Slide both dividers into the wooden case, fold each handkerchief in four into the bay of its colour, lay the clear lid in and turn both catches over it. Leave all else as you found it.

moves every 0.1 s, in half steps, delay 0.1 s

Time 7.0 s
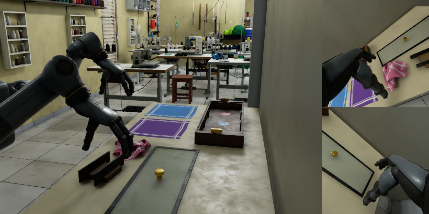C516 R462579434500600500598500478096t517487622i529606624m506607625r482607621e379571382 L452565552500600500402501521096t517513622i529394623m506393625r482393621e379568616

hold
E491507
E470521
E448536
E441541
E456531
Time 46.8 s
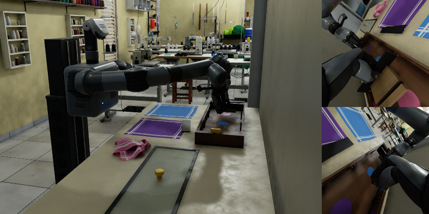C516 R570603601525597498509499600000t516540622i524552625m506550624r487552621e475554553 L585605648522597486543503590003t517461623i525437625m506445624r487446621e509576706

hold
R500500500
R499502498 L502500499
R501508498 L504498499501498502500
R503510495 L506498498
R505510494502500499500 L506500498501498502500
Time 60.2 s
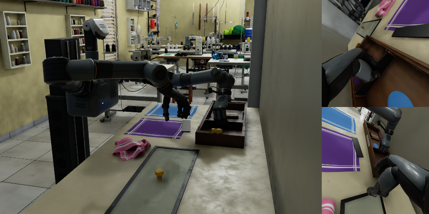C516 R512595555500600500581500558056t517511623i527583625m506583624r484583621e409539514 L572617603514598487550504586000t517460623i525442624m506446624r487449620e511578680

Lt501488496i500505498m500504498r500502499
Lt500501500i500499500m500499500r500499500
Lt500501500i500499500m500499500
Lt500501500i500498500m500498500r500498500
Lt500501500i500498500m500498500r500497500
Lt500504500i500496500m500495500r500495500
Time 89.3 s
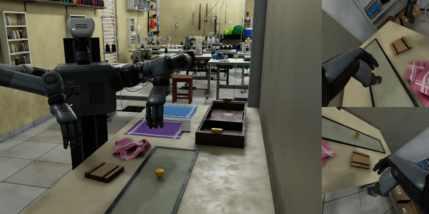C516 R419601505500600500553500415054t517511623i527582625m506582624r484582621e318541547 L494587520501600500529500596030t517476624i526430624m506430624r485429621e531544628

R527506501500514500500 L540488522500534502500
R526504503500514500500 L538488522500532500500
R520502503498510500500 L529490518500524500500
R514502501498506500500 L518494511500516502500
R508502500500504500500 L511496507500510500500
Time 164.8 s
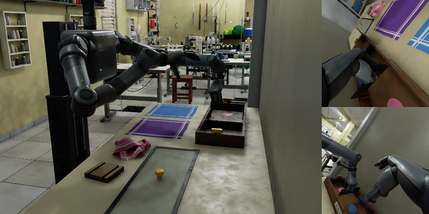C516 R529552613561569538565429525096t517487622i529606624m506607625r482607621e427571529 L576606649522597495540496592000t517464623i524447625m506448623r487451618e502550713

L501508496499500496500t505467484r500503499
L501508496
L502500501501500502500
hold
hold
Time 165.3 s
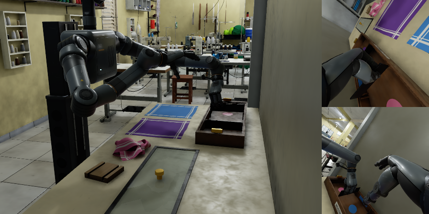C516 R529552613561569538565429525096t517487622i529606624m506607625r482607621e427571529 L576606649522597494540496591000t517464623i524447625m506448623r487451619e502550713

hold
hold
hold
L502500499
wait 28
Lt503467484m500505498
hold
hold
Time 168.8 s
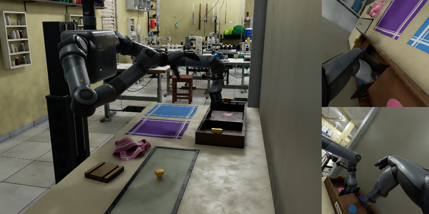C516 R529552613561569538565429525096t517487622i529606624m506607625r482607621e427571529 L576606649522597494540496591000t517464623i524447625m506448623r487451619e502550713

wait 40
L500502500501498502500
L500504500
L500506500
L500508500
L500510500
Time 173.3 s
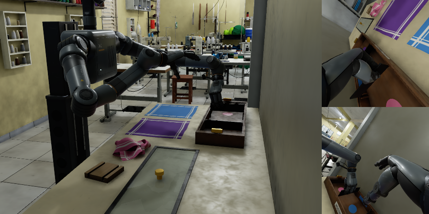C516 R529552613561569538565429525096t517487622i529606624m506607625r482607621e427571529 L576607649522597495540496592000t517464623i524447625m506448623r487451619e502551713

L500512500502500499500
L501512502
L502512501500500500500
L502514499
L502514499
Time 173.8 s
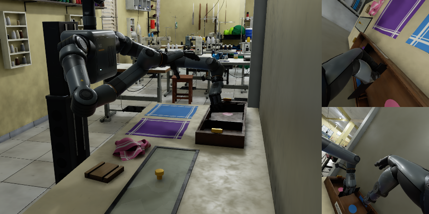C516 R529552613561569538565429525096t517487622i529606624m506607625r482607621e427571529 L576610649523597495540496592000t517464623i524447625m506448623r487451619e501552713

L502514501
L502514499
L502514499
L502500499500500500500
L502500499501500502500
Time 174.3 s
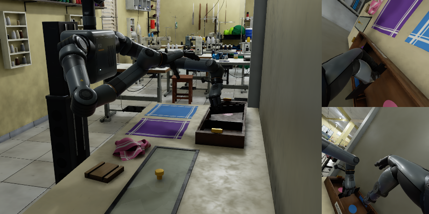C516 R529552613561569538565429525096t517487622i529606624m506607625r482607621e427571529 L576611649524597494540496592000t517464623i524447625m506448623r487451619e501552713

hold
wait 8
Lt505467484
hold
hold
hold
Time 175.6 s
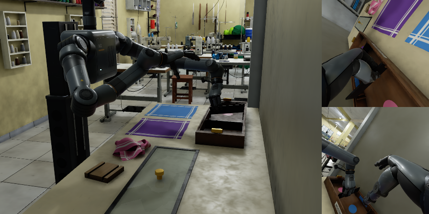C516 R529552613561569538565429525096t517487622i529606624m506607625r482607621e427571529 L576611649523597494540496592000t517464623i524447625m506448623r487451619e501552713

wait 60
L502496501503500503500
L502490501504498505500
L501488502504498505500
L501486502504500505500
L500488500502500508500
L498486501502500508500
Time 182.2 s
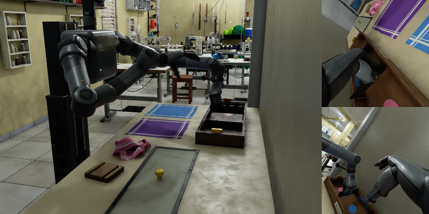C516 R530552613561569538565429525096t517487622i529606624m506607625r482607621e427571529 L576609649520598497539495592000t517464623i524446625m506448624r487450619e503550712

L498490501502500506500
L498496501501500504500
L496498501
hold
hold
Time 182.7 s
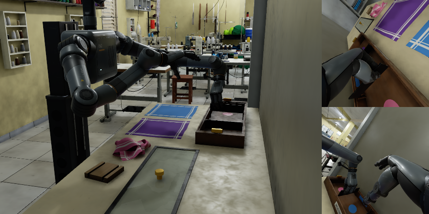C516 R530552613561569538565429525096t517487622i529606624m506607625r482607621e427571529 L576607649516599498539496592000t517464623i524447625m506448624r487451619e503550711

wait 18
Lt504468484i498523488m500506496
hold
hold
hold
hold
hold
hold
hold
hold
hold
L496498501500500500500
L494498502499500496500
L494498502496500493500
L494498502498502499500
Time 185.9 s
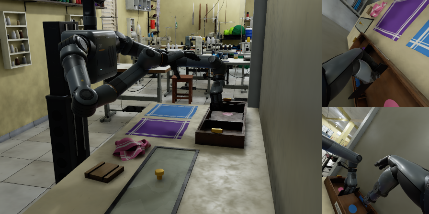C516 R530552613561569538565429525096t517487622i529606624m506607625r482607621e427571529 L576607649518598497539495592000t517464623i524447625m506448623r487451619e502550713

L496500501501502504500
L500502500502500506500
L500500500502500506500
L500500500502500506500
L500502500
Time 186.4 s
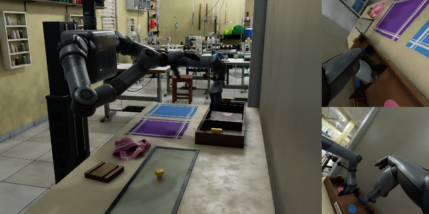C516 R530552613561569538565429525096t517487622i529606624m506607625r482607621e427571529 L576608649515599497540497592000t517463623i524446625m506448623r487450619e503550710

L500506500t505468484r501505498
L498508501499500498500
L498510501
L498510501
L500510500
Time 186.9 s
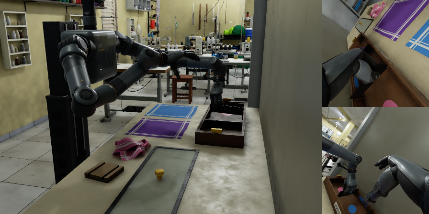C516 R529552613561569538565429525096t517487622i529606624m506607625r482607621e427571529 L576610649515599497540497592000t517463623i524446625m506448623r487450619e503551710

L500510500
L500510500
L500510500m500506497r501506497
L500510500
L500510500
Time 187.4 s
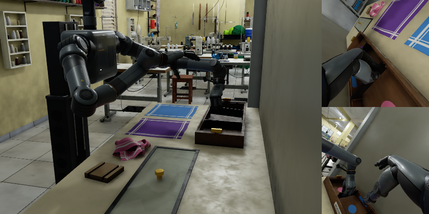C516 R529552613561569538565429525096t517487622i529606624m506607625r482607621e427571529 L576613649515599497540497592000t517463623i524446625m506448623r487451619e503552708

L500510500
L500510500
L500510500
L500510500
L500510500
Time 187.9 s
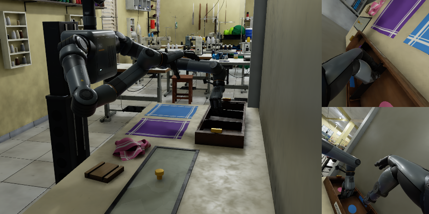C516 R529552613561569538565429525096t517487622i529606624m506607625r482607621e427571529 L576616649515599497540497592000t517463623i524446625m506448623r487451619e503553708

L500510500
L500512500
L498512501
L500500500
hold
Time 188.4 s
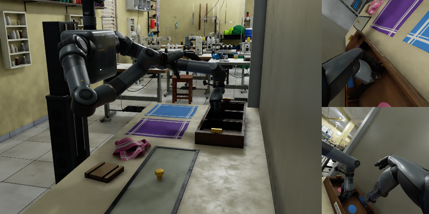C516 R529552613561569538565429525096t517487622i529606624m506607625r482607621e427571529 L575617649516599497540496592000t517464623i524447625m506448623r487451619e503553707

hold
hold
hold
hold
hold
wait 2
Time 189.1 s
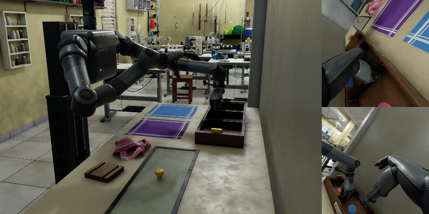C516 R529552613561569538565429525096t517487622i529606624m506607625r482607621e427571529 L576617649515599497540497592000t517464623i524446625m506448623r487451619e503553707

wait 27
Rt500510502i500497501m500496500r500496500 L498500501t502478491i499516493m500504498r500504498
Rt500516502i499491501m500490500r501490500 Lt500495499i500504499m500501500r500501500
Rt500517501i499489501m500488500r501488500 Lt500501500i500499500m500499500r500499500
Rt500512500i499488500m500488500r501488500 Lt500501500i500499500m500498500r500498500
Rt500511500i499489500m500488500r501488500 Lt500501499i500498499m500498499r500498500
Ri499489500m500488500r501488500 Lt500502500i500498500m500497500r500497500
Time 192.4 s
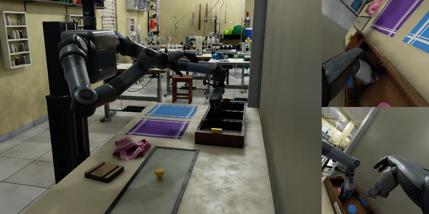C516 R529552613561569538565429525066t517508624i527590625m506591625r483591621e427571529 L575617649515599497540497592005t517466623i524444625m506446623r487449619e503553707

Rt500508500i499489500m500488500r501488500 Lt500506500i501490500m500493501r499491501
Rt500504500i500501500m500501500r500496500 Lt500508500i501489500m500490501r499491501
Rt500508499i500501500m500502500r500498500 Lt500505500i501492500m500491501r499490501
Rt500501500i500496500m500496500r500497500 Lr499492501
Ri500496500m500495500 Lt500499500
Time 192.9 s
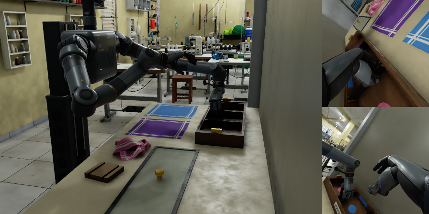C516 R529552613561569538565429525049t517518623i527583625m506584625r484581621e427571529 L575617649515599497540497592023t517473623i525434625m506435624r486437620e503553707

Rt500498500i500496500m500495500 Lt500499500
Rt500502500i500499500m500500499
Rt500499500m500499500
Rt500501500i500498500m500499500
Rt500499500
Rm500498500
Rm500499500
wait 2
R500498500 L500498500
R500488500e500488500 L500490500e500488500
R500474500e500474500 L500474500e500472500
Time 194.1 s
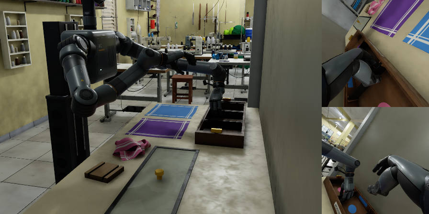C516 R530552613561569538565429525045t517516624i526578625m506578624r485578621e427570529 L575617649515599497540497592022t517472623i525433625m506434624r486434621e503553707

R498460501e500462500 L500458500e500462500
R498448501e504454499 L498448501e499456502
R498446501e505450496 L498448501e499454504
R500456500e501456498 L500456500e501458502
R502464499e498462501 L500462500e499462498
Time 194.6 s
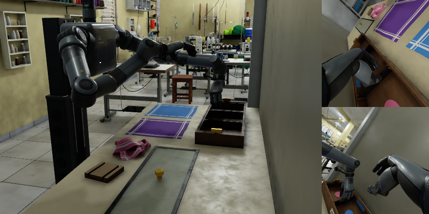C516 R529538613561569538565429525045t517516624i526578625m506578624r485578621e428558528 L575603649515599497540497592022t517472623i525433625m506434624r486434621e503541708

R502460499e498460501 L500460500e499460498
R500456500e500458500 L500458500e500456500
R498458501e498460501 L500458500e500458500
R498468501e494464502 L500468500e499462496
R500484500e492478502 L499484498e499476496
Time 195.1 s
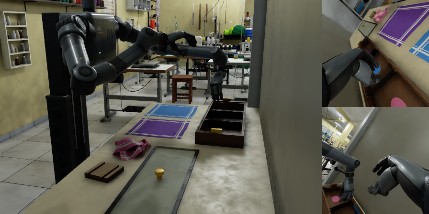C516 R529528613561569538565429525045t517516624i526578625m506578624r485578621e427547529 L576593649515599497540497592022t517472623i525433625m506434624r486434621e503530707

hold
hold
L501500502
hold
Lt500501500m500499500r500499500
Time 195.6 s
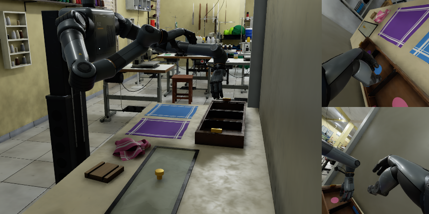C516 R530527613561569538565429525045t517516624i526578625m506578624r485578621e427546529 L575593649515599497540497592022t517472623i525433625m506434624r486434621e503529707

R497506503501502502500 L495500506500496500500t500507500i501494499m500493500r499493500
R495516510499504504500 L489502514500490500500t500512500i501489499m500488500r499488500
R494526521498506509500 L484506524498484501500t500510500i501490500m500490500
R492536528497510511500 L477508534499478502500
R489546534498512513500 L471510544497472503500
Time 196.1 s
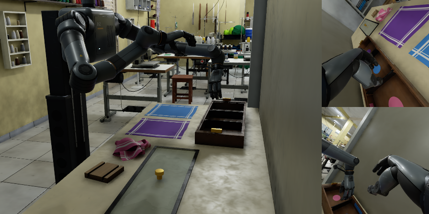C516 R528533616559573534571433523045t517516624i526578625m506578624r485578621e428550533 L572594654515599499529497596044t517483623i526423625m506423625r485422621e498531716

R486552538496514516500 L467510550497468503500
R487556539497514518500 L464510553497464503500
R487558539497514518500 L463512551497464503500
R487558539497514518500 L463514551497466503500
R487560539497516518500 L465512552497464503500
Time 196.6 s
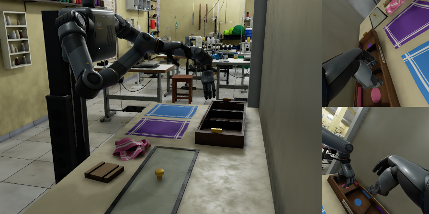C516 R524549627550583525583446514045t517516624i526578625m506578624r485578621e430559546 L563597668512599501496500600045t517484623i526422625m506422625r485422621e485531735

R487558539496516516500 L465512552497464503500e452474556
R487558541497514518500 L464512553497466503500e453470552
R487560541497514518500 L464512555499466502500e451474546
R489560539497514518500 L466512554499464502500
R489558539497514518500 L465512552497464505500
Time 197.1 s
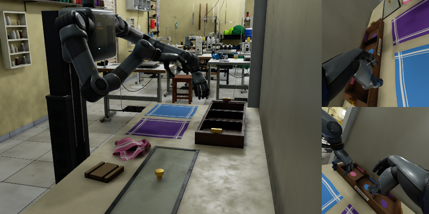C516 R521564637541590516591458504045t517516624i526578625m506578624r485578621e432565560 L554600681510600502466501594045t517484623i526422625m506422625r485422621e471524749

R487558539497514518500e510508549 L464512553497464505500
R487558541497514518500 L466512554499464502500
R489558541497514518500 L465512552499464502500
R487560539497514518500 L463512551497466503500
R487558539497514518500 L464512553497466503500
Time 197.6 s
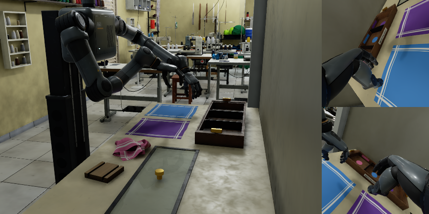C516 R517581647527596509596474492045t517516624i526578625m506578624r485578621e433568574 L544603695506600502437502577045t517484623i526422625m506422625r485422621e458516757

R487558539497514518500 L465512552497464503500
R487558539497514518500 L465512550499464502500
R487560541497514518500e519492542 L465512550499464504500
R487558541496514516500e536482531 L465512552499464504500
R490556536496512516500e541478525 L468514547499468502500
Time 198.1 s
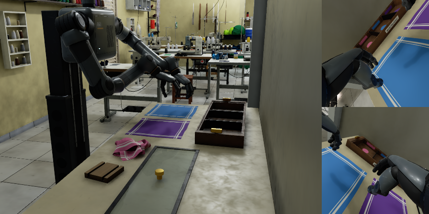C516 R513597658511599503597490479045t517516624i526578625m506578624r485578621e437566587 L535606710502600501415501552045t517484623i526422625m506422625r485422621e441519760

R491554532498512515500e540476521 L471518542499472502500
R492556528499510511500e536478516 L477526534499476502500
R492560523498506509500e533478513 L483538526498480501500
R496562514500504506500e527482507 L490548516500488500500
R499554504e521486500 L497550503
